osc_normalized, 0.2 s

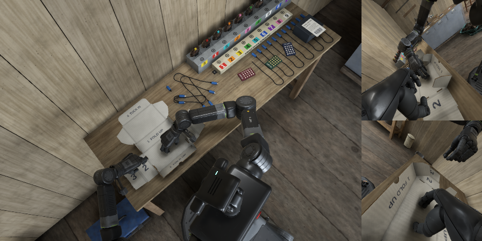R 420 -139 18, 1 -1 -100, 30 95 0, 44, tips 15 18 125, 23 76 125, 6 77 125, -10 40 66, -21 39 59. L 456 46 120, -4 -20 -98, 21 96 -20, 16, tips 17 -25 106, 17 -69 107, 6 -44 74, -10 -40 66, -22 -40 59. Base. Camera 6 135 1484, 29 -26 -92, -81 -59 -9

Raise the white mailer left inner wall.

[0.000, 0.000, 0.000, 0.000, 0.000, 0.000, 0.03, 0.000, 0.000, 0.000, 0.000, 0.000, 0.000, 0.000, 0.000, 0.000, 0.000, 0.000, 0.000, 0.000, 0.000, 0.000, 0.104, 0.170, -0.151, 0.000, 0.000, 0.000, 0.67, 0.000, 0.000, 0.000, 0.000, 0.000, 0.000, 0.000, 0.000, 0.000, 0.000, 0.000, 0.000, 0.000, 0.000, 0.000, 0.000, 0.000, 0.000]
